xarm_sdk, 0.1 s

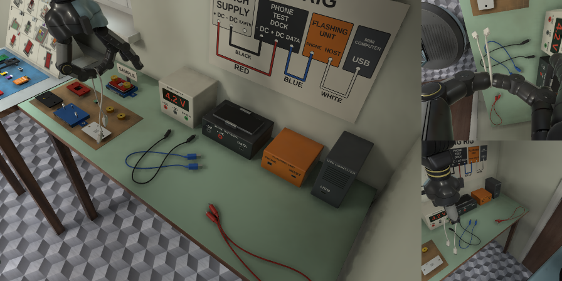R 500 173 285, 9 -6 -99, 99 -5 9, 0, tips 0 -12 158, 30 94 176, 0 8 161, -30 95 177. Camera 248 -457 676, 52 50 -69, 71 -70 3
arm.set_servo_cartesian([500.3, 173.1, 284.9, 174.6, 3.0, 87.0])
arm.set_gripper_position(0)
arm.move_thumb(0.0, -12.4, 158.4)
arm.move_index(30.3, 94.2, 175.9)
arm.move_middle(0.0, 8.2, 161.1)
arm.move_ring(-30.3, 94.9, 176.5)

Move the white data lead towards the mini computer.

arm.set_servo_cartesian([501.5, 170.4, 284.9, 174.6, 3.0, 87.0])
arm.move_thumb(0.0, -6.8, 155.6)
arm.move_index(30.3, 94.3, 175.8)
arm.move_middle(0.0, -1.1, 156.3)
arm.move_ring(-30.3, 95.6, 176.1)
